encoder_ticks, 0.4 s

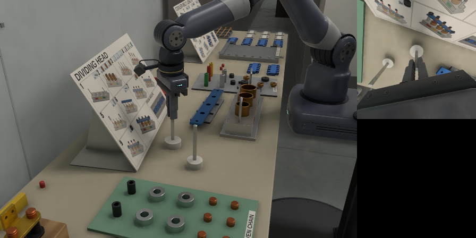R joints -42 54 53 0 73 2, 501 394 108, -1 0 -100, 64 -77 0, 10. Torso joints 548. Base. Camera 229 1251 551, 25 -85 -46, -96 -28 -1
1575,2668,2646,2051,2882,2070,10,548,0,0,2048

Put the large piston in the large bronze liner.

1575,2661,2638,2051,2897,2070,0,548,0,0,2048
